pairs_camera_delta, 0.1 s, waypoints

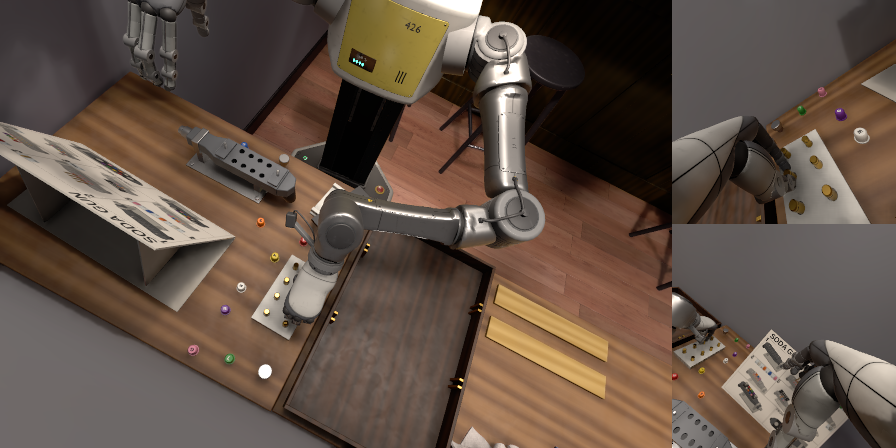R -224 -255 512, -19 41 89, -34 82 -46, 104, tips 9 -10 133, 25 112 135, 7 113 135, -11 113 131. L -83 170 713, -19 41 89, 34 -82 46, 0, tips 17 -39 134, 17 -61 135, 7 -47 76, -11 -43 67. Base. Camera 766, 19 -42 -89

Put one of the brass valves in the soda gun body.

R: position x=+0 y=+0 z=+0 rotation rx=+0.0 ry=-0.1 rz=+0.0 | L: position x=+4 y=-13 z=-20 rotation rx=-0.1 ry=-0.1 rz=+0.0 thumb thumb_x=+1 thumb_y=-17 thumb_z=-6 index index_x=+2 index_y=+16 index_z=-6 middle middle_x=+0 middle_y=+0 middle_z=-3 ring ring_x=+0 ring_y=+0 ring_z=-3
